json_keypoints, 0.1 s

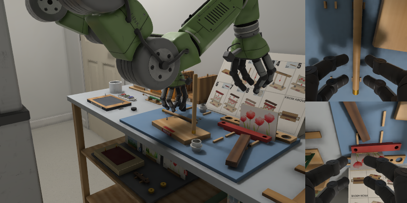R 506 -216 215, 34 -1 -94, 4 100 0, 23, tips 18 -19 147, 18 19 147, -18 19 147, -18 -19 147. L 542 151 52, 0 0 -100, -100 0 0, 23, tips 18 20 147, 18 -19 147, -18 -19 147, -18 20 147. Base. Camera -145 -593 381, 58 76 -29, 79 -62 -2
{"right": {"points": [465.4, -214.3, 328.1, 505.2, -237.2, 215.2, 507.0, -194.6, 215.2], "thumb": [18.4, -19.4, 146.7], "index": [18.4, 19.3, 146.6], "middle": [-18.4, 19.3, 146.6], "ring": [-18.4, -19.3, 146.6]}, "left": {"points": [541.9, 150.3, 172.4, 520.2, 150.6, 52.4, 563.5, 150.6, 52.4], "thumb": [18.3, 20.1, 147.1], "index": [18.4, -19.3, 146.6], "middle": [-18.4, -19.3, 147.0], "ring": [-18.4, 19.6, 146.6]}, "base": [0.0, 0.0, 0.000]}

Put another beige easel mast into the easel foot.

{"right": {"points": [465.5, -214.2, 328.0, 505.3, -237.5, 215.1, 507.1, -194.4, 215.1], "thumb": [18.4, -19.6, 146.9], "index": [18.4, 19.6, 146.7], "middle": [-18.4, 19.6, 146.7], "ring": [-18.4, -19.6, 146.7]}, "left": {"points": [541.5, 150.7, 154.7, 520.1, 150.8, 34.7, 563.4, 150.9, 34.8], "index": [18.4, -19.4, 146.5], "middle": [-18.4, -19.4, 146.9], "ring": [-18.4, 20.5, 146.5]}, "base": [0.2, -0.1, 0.000]}
